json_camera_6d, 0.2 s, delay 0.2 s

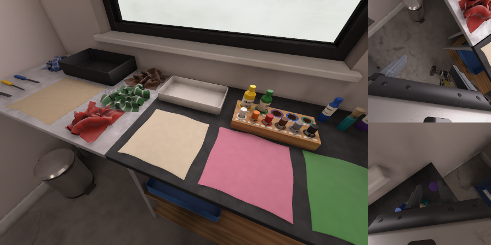R 690 -85 491, 37 34 87, 71 50 -50, 39. L -472 87 242, -8 51 86, 95 -21 22, 110. Base. Head -8 45. Camera 440, 0 -71 -71
{"right": {"position": [0.690, -0.085, 0.491], "rotation": [0.602, -0.797, 0.055, 0.709, 0.501, -0.496], "gripper": 0.039}, "left": {"position": [-0.472, 0.087, 0.242], "rotation": [-0.294, -0.833, 0.468, 0.952, -0.214, 0.217], "gripper": 0.110}, "base": [0.000, 0.000, 0.000], "head": [-0.138, 0.786]}

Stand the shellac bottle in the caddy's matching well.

{"right": {"position": [0.697, -0.084, 0.490], "rotation": [0.602, -0.797, 0.047, 0.703, 0.501, -0.505], "gripper": 0.039}, "left": {"position": [-0.472, 0.086, 0.241], "rotation": [-0.294, -0.834, 0.468, 0.952, -0.214, 0.217], "gripper": 0.110}, "base": [0.000, 0.000, 0.000], "head": [-0.138, 0.786]}
